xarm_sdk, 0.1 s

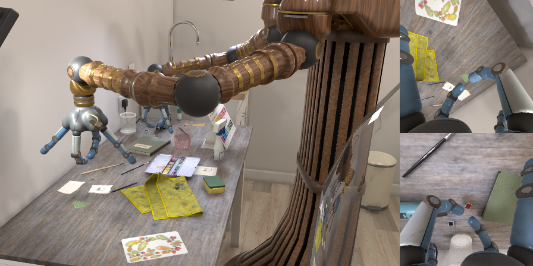R 626 -529 49, -1 2 -100, 80 60 0, 21, tips 0 -21 163, 146 0 158, 0 20 163, -146 0 157. L 723 337 220, 0 0 -100, 17 99 0, 20, tips 0 20 163, 146 0 157, 0 -20 163, -146 0 157. Base. Camera 342 1567 749, 3 -95 -33, -100 -4 3
right.set_servo_cartesian([626.0, -528.9, 49.5, 179.8, -1.5, 126.6])
right.set_gripper_position(92)
right.move_thumb(0.0, -20.6, 162.6)
right.move_index(145.9, 0.0, 157.7)
right.move_middle(-0.3, 20.2, 163.1)
right.move_ring(-146.4, 0.1, 157.1)
left.set_servo_cartesian([722.7, 336.9, 220.1, -179.8, 0.1, 170.4])
left.set_gripper_position(89)
left.move_thumb(0.0, 19.9, 163.2)
left.move_index(146.1, 0.0, 157.3)
left.move_middle(0.4, -20.0, 163.3)
left.move_ring(-146.2, 0.0, 157.5)
base.move(0.0, 0.0, 0.0)

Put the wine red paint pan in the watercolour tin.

right.set_servo_cartesian([630.0, -522.1, 31.7, 179.9, 1.6, 133.1])
right.set_gripper_position(93)
right.move_index(145.5, 0.0, 157.9)
right.move_middle(-0.3, 20.3, 163.1)
right.move_ring(-146.3, 0.1, 157.2)
left.set_servo_cartesian([722.8, 336.7, 220.0, -179.8, 0.2, 170.4])
left.move_thumb(0.0, 20.0, 163.1)
left.move_middle(0.4, -20.1, 163.3)
left.move_ring(-145.6, 0.0, 157.0)
